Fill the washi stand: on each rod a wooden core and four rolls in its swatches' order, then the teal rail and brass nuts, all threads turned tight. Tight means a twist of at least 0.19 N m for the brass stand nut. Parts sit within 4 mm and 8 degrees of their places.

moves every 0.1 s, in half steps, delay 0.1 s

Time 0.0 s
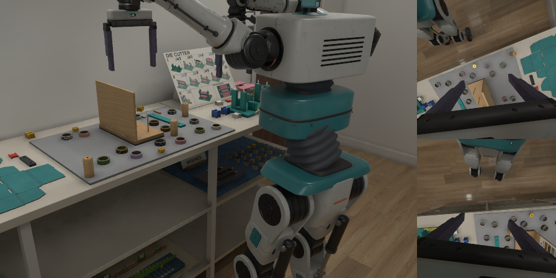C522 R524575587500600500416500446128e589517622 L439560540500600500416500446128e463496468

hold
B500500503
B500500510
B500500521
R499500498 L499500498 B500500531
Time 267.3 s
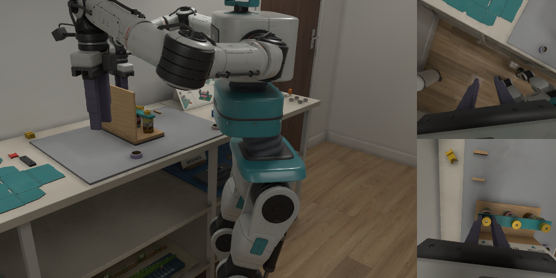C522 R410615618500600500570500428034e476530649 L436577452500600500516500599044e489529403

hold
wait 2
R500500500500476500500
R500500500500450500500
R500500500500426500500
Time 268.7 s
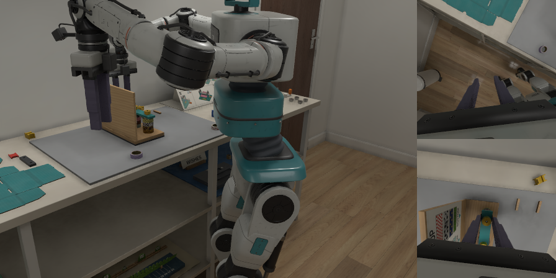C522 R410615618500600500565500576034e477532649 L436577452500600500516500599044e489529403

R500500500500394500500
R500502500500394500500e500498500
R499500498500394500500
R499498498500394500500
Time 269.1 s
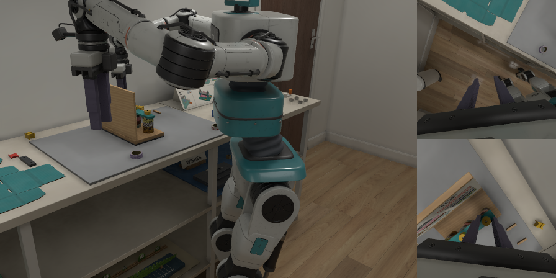C522 R410615618500600500489500599034e477532650 L436577452500600500516500599044e489529403

R500500500500394500500
R501500502500394500500
R501502502500394500500e500500500
R500500500500396500500
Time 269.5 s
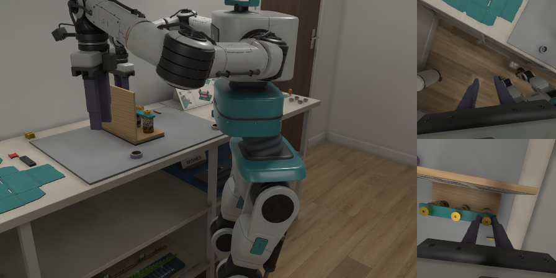C522 R411615618500600500420500560034e477533650 L436577452500600500516500599044e489529403

R499498498500396500500
R500500500500394500500
R500500500500394500500e499494498
R500500500500394500500
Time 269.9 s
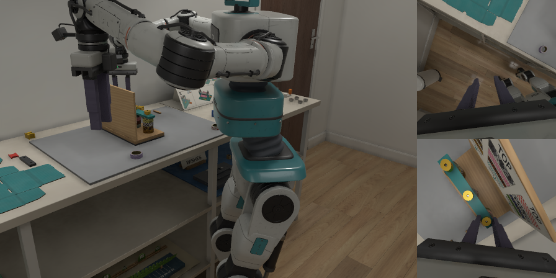C522 R410615618500600500401500484034e477534650 L436577452500600500516500599044e489529403

R499500498500394500500
R501500502500394500500
R501500502500398500500
R500500500500418500500
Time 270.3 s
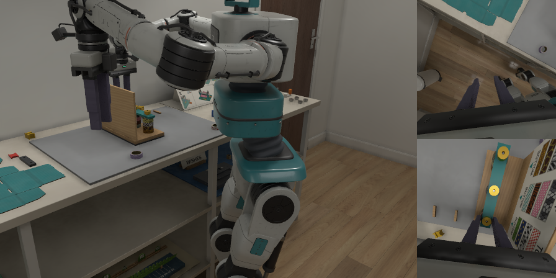C522 R410615618500600500444499417034e477533650 L436577452500600500516500599044e489529403

R500500500502442499500
R500500500502468499500
hold
hold
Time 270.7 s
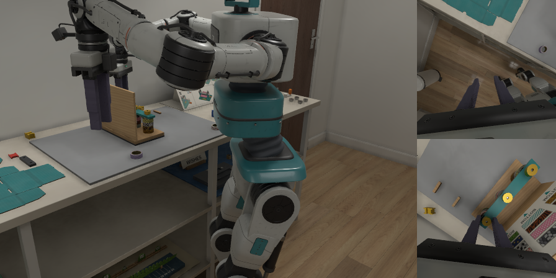C522 R410615618500600500478500402034e477534650 L436577452500600500516500599044e489529403

R500500500500500500466
hold
hold
hold
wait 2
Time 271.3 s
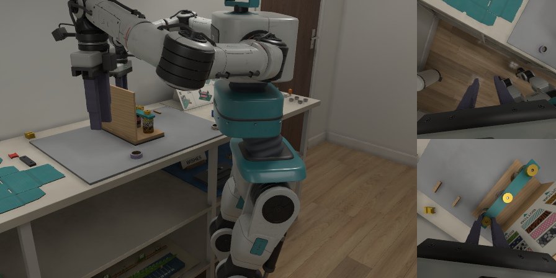C522 R410615618500600500478500402025e477534650 L436577452500600500516500599044e489529403

R500500500500504500500
R500500500500524500500
R500500500498546501500e504494502
R500500500500572500500
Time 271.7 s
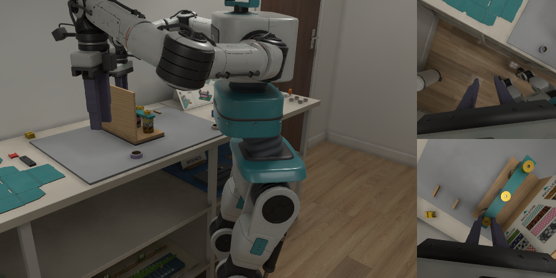C522 R410615618500600500466500406025e477534650 L436577452500600500516500599044e489529403

R500500500500594500500
R500500500500604500500
R500500500500606500500e500498500
R500500500500606500500
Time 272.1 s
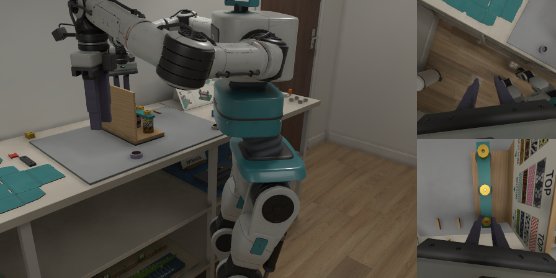C522 R410615618500600500412500452025e477534650 L436577452500600500516500599044e489529403

R500500500500604500500
R501500502500604500500e499492498
R501500502500606500500
R501500502500606500500
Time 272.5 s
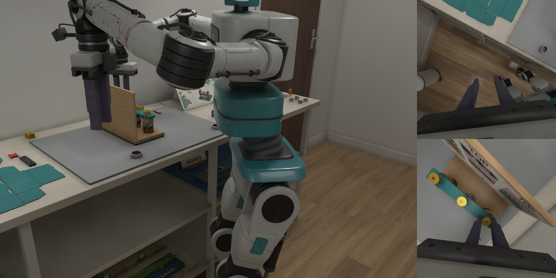C522 R410615618500600500404500530025e477533650 L436577452501600500516500599044e489529403

R500500500500606500500
R500500500500606500500
R501500502500604500500
R501500502500604500500e500496500
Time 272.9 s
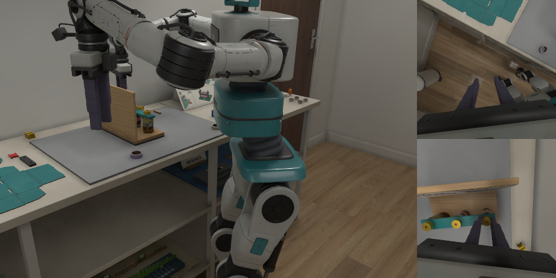C522 R410615618500600500456500590025e477533650 L436577452500600500516500599044e489529403

R501500502500606500500
R500500500500606500500
R500500500500606500500
R500500500500604500500e503494501
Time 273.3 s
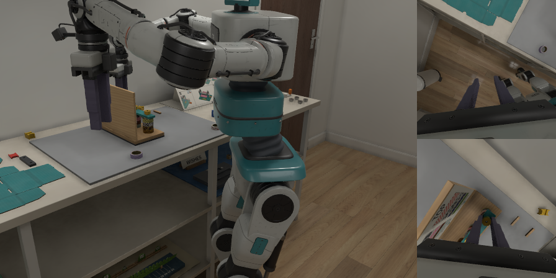C522 R410615618500600500534500594025e477532650 L436577452500600500516500599044e489529403

R500500500500604500500
R500500500500606500500
R500500500500606500500
R500500500500606500500e503494501
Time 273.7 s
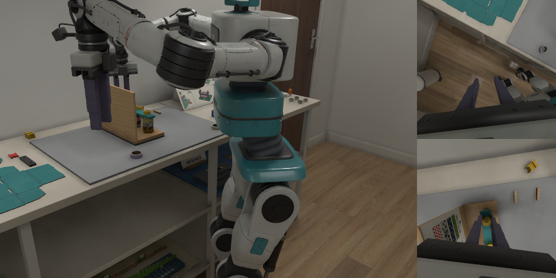C522 R410615618500600500591500541025e477532650 L436577452500600500516500599044e489529403

R500500500500602500500
R500500500500584500500
R500500500500560500500
R500500500500532500500
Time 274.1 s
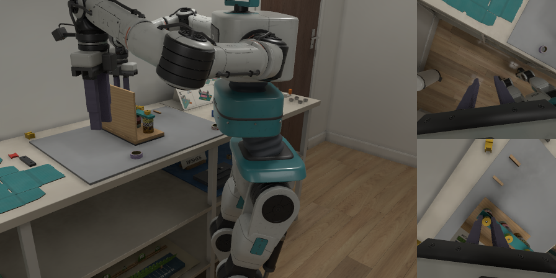C522 R410615618500600500596500474024e477531649 L436577452500600500516500599044e489529403

R500500500500512500500
hold
hold
R500500500500500500520
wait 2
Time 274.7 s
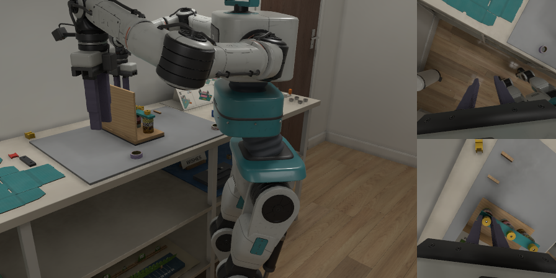C522 R410615618500600500594500465024e477532649 L436577452500600500516500599044e489529403

hold
hold
hold
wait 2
R500500500500480500490
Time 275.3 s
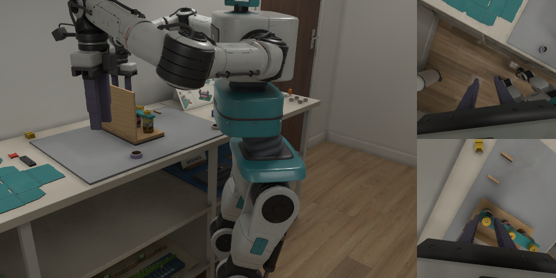C522 R410615618500600500594500465044e477532649 L436577452500600500516500599044e489529403

R500500500500454500500
R500500500500428500500e499494498
R500500500500408500500
R500500500500400500500
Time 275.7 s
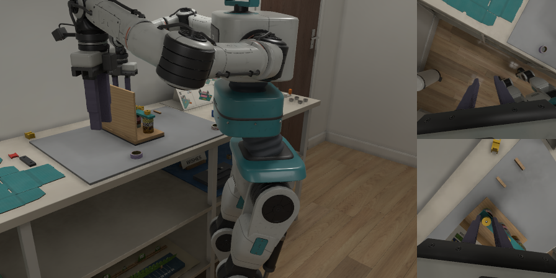C522 R410615618500600500600500497034e476531649 L436577452500600500516500599044e489529403

R501502502500398500500
R501500502500398500500
R500500500500402500500
R500500500500420500500e500498500
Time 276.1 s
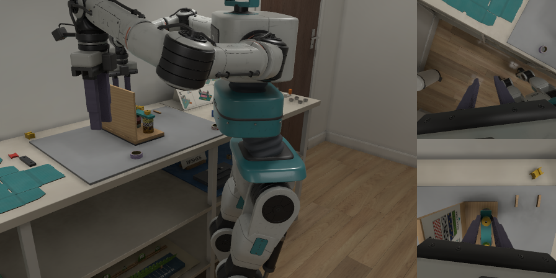C522 R411615618500600500573500568034e477532650 L436577452500600500516500599044e489529403

R500500500500442500500
R499500498500468500500
hold
hold
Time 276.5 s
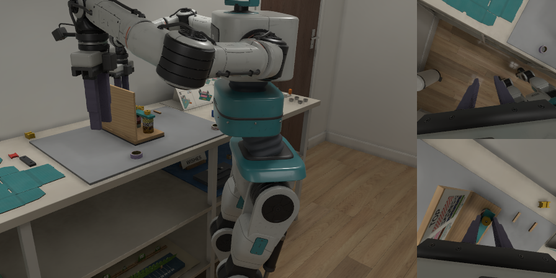C522 R411615618500600500535500594034e477532650 L436577452500600500516500599044e489529403

R500500500498502501466
hold
R500500500500500500500
hold
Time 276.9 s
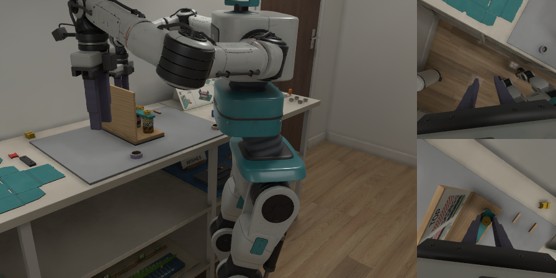C522 R410615618500600500536500593034e477532650 L436577452500600500516500599044e489529403

hold
hold
hold
hold
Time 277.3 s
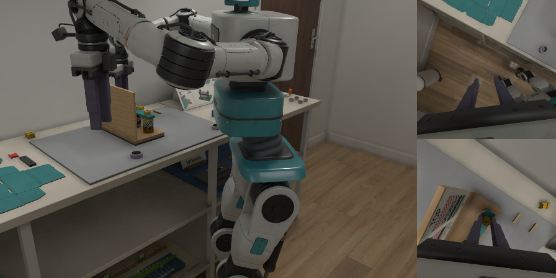C522 R410615618500600500535500594024e477532650 L436577452500600500516500599044e489529403

R500500500500504500500
R500500500500520500500
R500500500500542500500
R500500500500568500500
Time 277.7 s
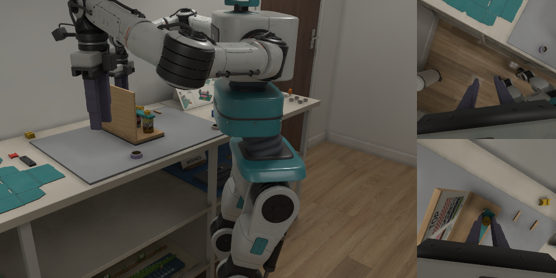C522 R410615618500600500549500587025e477532650 L436577452500600500516500599044e489529403

R500500500500588500500
R500500500500594500500e499494498
R500500500500596500500
R500498500500596500500
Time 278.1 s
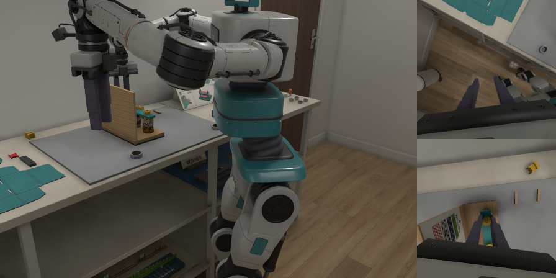C522 R410615618500600500590500544025e477532650 L436577452500600500516500599044e489529403

R501500502500596500500
R501500502500596500500e499492498
R500500500500594500500
R500500500500576500500
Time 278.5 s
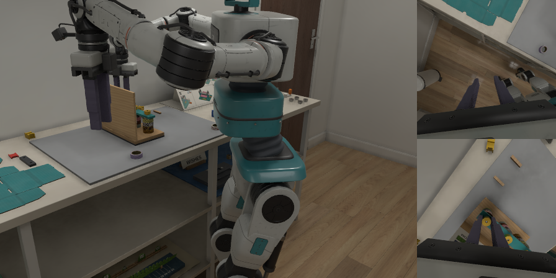C522 R410615618500600500596500472024e477531649 L436577452500600500516500599044e489529403

R500500500500554500500
R500500500500530500500
hold
hold
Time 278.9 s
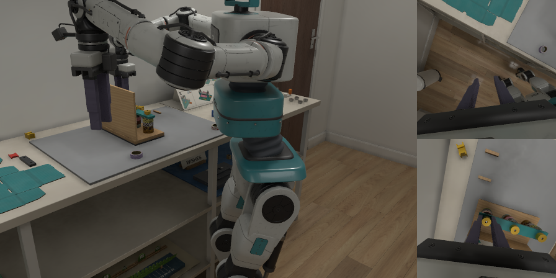C522 R410615618500600500581500442025e477531649 L436577452500600500516500599044e489529403

R500500500500500500519
hold
hold
hold
hold
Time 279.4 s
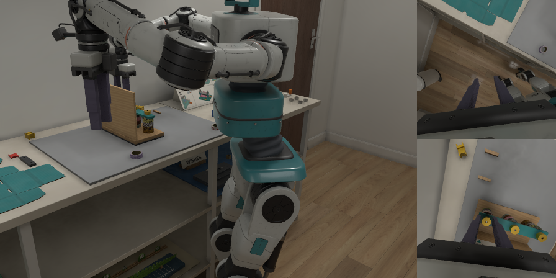C522 R410615618500600500581500442044e476531649 L436577452500600500516500599044e489529403

hold
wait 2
R500488500
R500474500
R498454501
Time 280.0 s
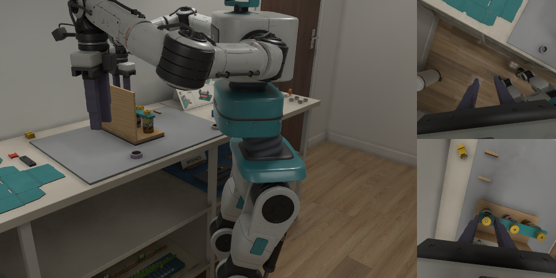C522 R410614618500600500581500442044e477531649 L436577452500600500516500599044e489529403

R495434503
R488420508500502500500
R481412511
R472414516499502498500
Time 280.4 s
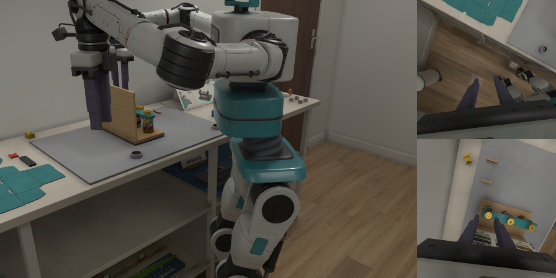C522 R408598619500600500581500441044e478527650 L436577452500600500516500599044e489529403

R463418520500504500500
R459430525500504500500e475470474
R459444525500504500506e472470470
R469464519
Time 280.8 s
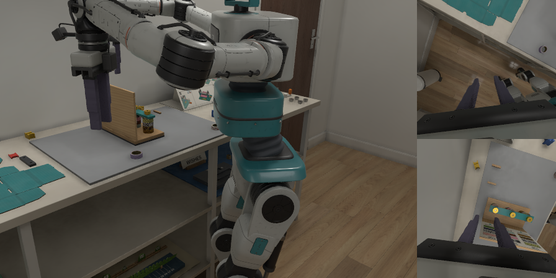C522 R400581624500600499579499439044e473521645 L436577452500600500516500599044e489529403

R481480511503502501500
R490492507
hold
R500500500500500500500
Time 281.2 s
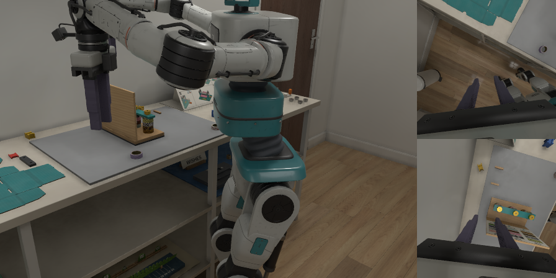C522 R396577626500600500578500438050e470518641 L436577452500600500516500599044e489529403

hold
hold
hold
hold
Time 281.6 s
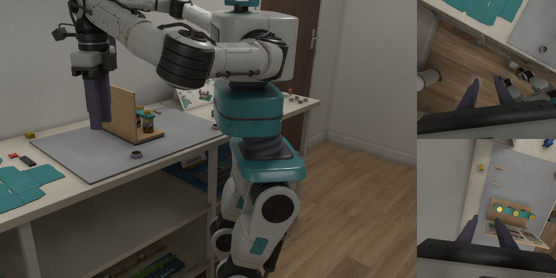C522 R397577626500600500578500438050e470518641 L436577452500600500516500599044e489529403

hold
hold
hold
hold
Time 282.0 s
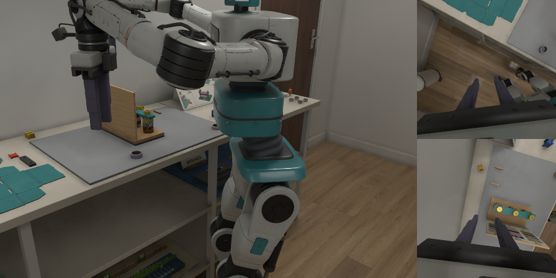C522 R397577626500600500578500438050e470518641 L436577452500600500516500599044e489529403

done
